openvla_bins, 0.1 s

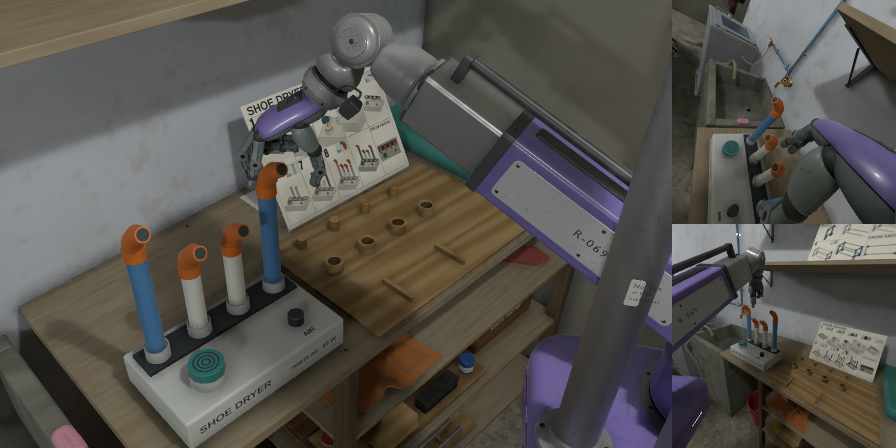R -77 -66 946, 0 81 59, -100 -1 1, 76, tips 15 2 122, 24 93 122, 6 93 123, -8 32 78, -18 32 70. Base. Camera 918, 0 -80 -60

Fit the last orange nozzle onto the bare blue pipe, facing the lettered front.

128 128 128 128 128 128 209 128 128 128 128 128 128 128 128 128 128 128 128 128 128 128 128 128 128
